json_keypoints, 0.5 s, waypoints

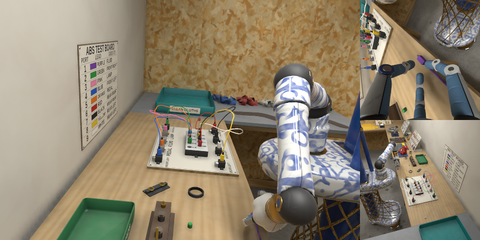R 297 316 43, 1 -75 -67, 0 67 -75, 26, tips 0 -21 146, 18 10 146, -19 10 146. Base. Camera 534 955 516, 1 -95 -31, -100 -4 8
{"arm": {"points": [296.2, 405.8, 123.0, 296.9, 301.0, 60.2, 297.1, 331.5, 26.0], "thumb": [0.0, -21.0, 146.2], "index": [17.8, 10.0, 146.1], "middle": [-18.6, 10.3, 146.4]}, "base": [0.0, 0.0, 0.000]}

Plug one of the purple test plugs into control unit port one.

{"arm": {"points": [294.9, 378.2, 96.5, 295.5, 273.3, 33.8, 295.7, 303.9, -0.5], "thumb": [0.0, -20.9, 146.1], "index": [18.2, 10.3, 146.5], "middle": [-17.8, 10.5, 146.4]}, "base": [0.0, 0.1, 0.000]}
